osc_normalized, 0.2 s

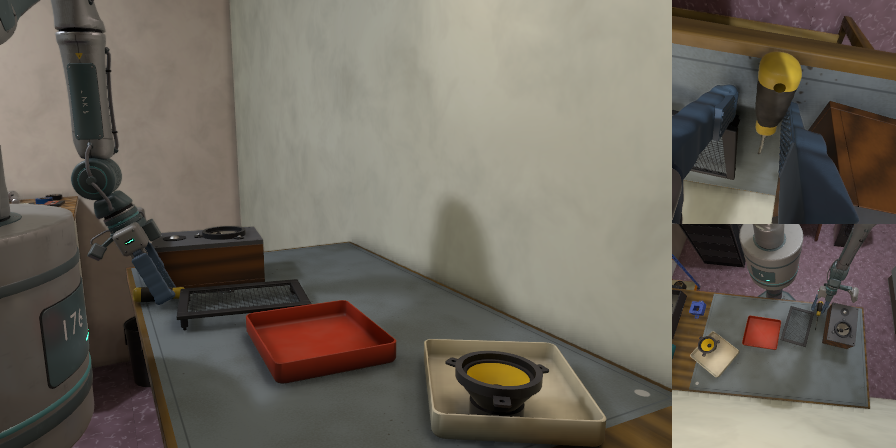R 218 401 817, 42 3 -91, -8 100 -1, 47. Base. Camera 365 -644 1140, 18 96 -19, 98 -19 -2

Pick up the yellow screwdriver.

[0.000, 0.000, 0.003, 0.000, 0.000, 0.000, -0.06, 0.000, 0.000, 0.000]
